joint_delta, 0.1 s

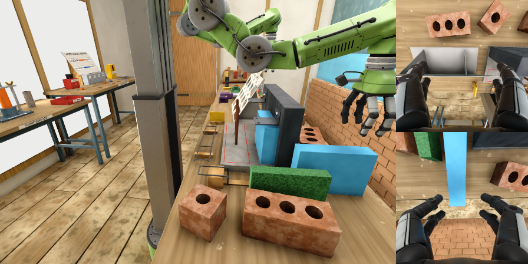R joints 9 22 15 72 128 138 29, 572 -269 957, 1 1 -100, 0 100 1, 71, tips 18 -44 147, 18 44 147, -18 44 147, -18 -44 147. L joints 28 -29 88 54 60 -148 122, 415 375 1050, 0 0 -100, 0 -100 0, 126, tips 18 74 147, 18 -74 147, -18 -74 147, -18 74 147. Torso joints 832. Base. Camera 206 -829 1167, -16 90 -40, 99 16 -3

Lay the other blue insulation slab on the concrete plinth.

R508536451463554412557500t500500500i500500500m500500500r500500500 L501499501500500499500500 B500500500
